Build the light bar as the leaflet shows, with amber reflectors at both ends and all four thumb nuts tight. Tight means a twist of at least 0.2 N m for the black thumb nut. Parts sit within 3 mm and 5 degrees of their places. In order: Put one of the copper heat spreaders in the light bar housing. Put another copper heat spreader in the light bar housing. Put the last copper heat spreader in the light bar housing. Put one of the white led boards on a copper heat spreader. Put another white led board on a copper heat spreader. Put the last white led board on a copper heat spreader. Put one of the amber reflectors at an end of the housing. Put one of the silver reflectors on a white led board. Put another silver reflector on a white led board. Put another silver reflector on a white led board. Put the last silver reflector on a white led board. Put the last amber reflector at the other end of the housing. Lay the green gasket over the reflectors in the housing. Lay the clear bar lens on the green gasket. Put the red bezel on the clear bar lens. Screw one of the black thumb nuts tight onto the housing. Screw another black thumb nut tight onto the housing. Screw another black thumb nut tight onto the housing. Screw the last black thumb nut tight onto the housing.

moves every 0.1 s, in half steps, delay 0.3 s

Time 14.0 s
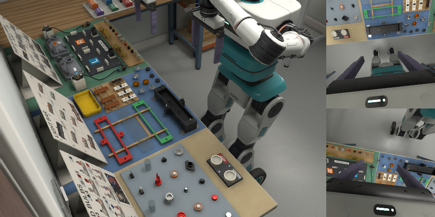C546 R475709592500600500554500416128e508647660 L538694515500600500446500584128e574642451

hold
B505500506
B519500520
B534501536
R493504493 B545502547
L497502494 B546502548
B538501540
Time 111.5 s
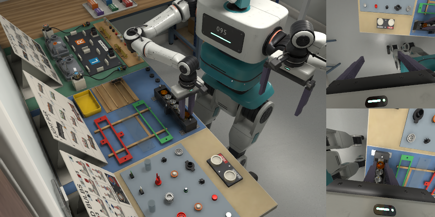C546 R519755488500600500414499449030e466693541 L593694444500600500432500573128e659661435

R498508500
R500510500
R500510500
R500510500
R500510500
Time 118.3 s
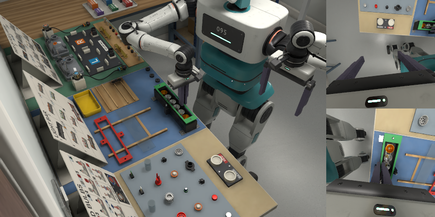C546 R516755505500600500414500449006e460694554 L593694444500600500432500573128e659661434

R500510500
R500510500
R500510500
R500508500
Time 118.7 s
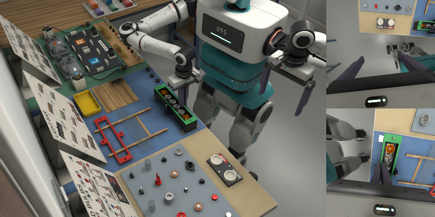C546 R517757505500600500414500449006e460695554 L593694444500600500432500573128e659661434

R500500500
hold
hold
hold
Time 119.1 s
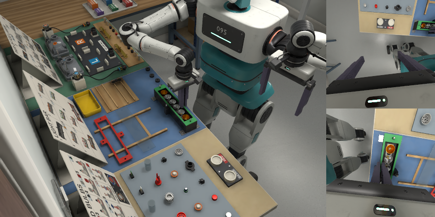C546 R516758505500600500414500449006e460695554 L593694444500600500432500573128e659661434

hold
hold
R500500500500500500510
R500500500500500500508
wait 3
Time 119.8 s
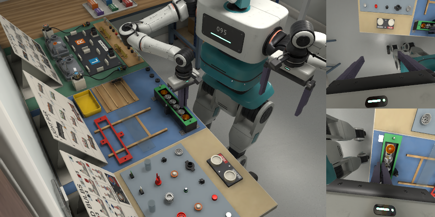C546 R516758505500600500414500449009e460695554 L593694444500600500432500573128e659661435

R496482498
R489454493500500500540
R461448476500500500540
R427462455500500500540
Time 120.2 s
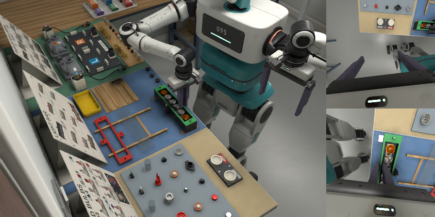C546 R516756505500600500414500449014e460695554 L593694444500600500432500573128e659661435

R402486444500500500540
R391510437500500500529
R389524435
R391530435
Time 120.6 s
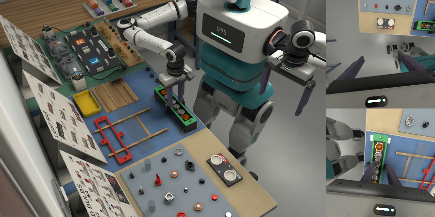C546 R502748497500600500414501449054e458689557 L593694444500600500432500573128e659661434

R395534436
R401536440
R423538454
R453538471
